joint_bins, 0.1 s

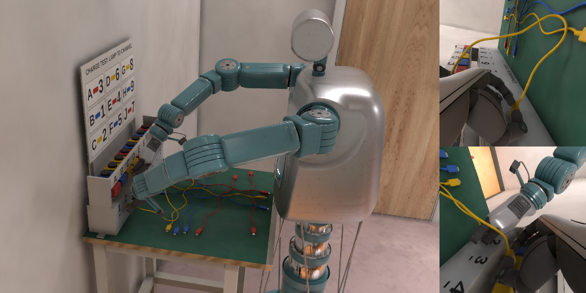R joints 97 1 -113 64 91 -22 -38, 601 111 146, 57 4 -82, -9 100 -1, 4, tips 19 33 106, 19 59 108, 6 45 62. L joints 94 35 -128 78 5 11 35, 599 162 51, 58 -5 -81, 2 100 -4, 4, tips 20 -33 106, 20 -59 107, 7 -45 62. Torso joints 317. Base. Camera 155 1277 847, 13 -89 -43, -98 -17 5

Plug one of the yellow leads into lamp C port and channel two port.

128 129 128 129 128 128 128 0 128 128 128 128 128 128 128 128 128 128 128 128 128 128 128 128 0 128 128 128 128 128 128 128 128 128 128 128 128 128
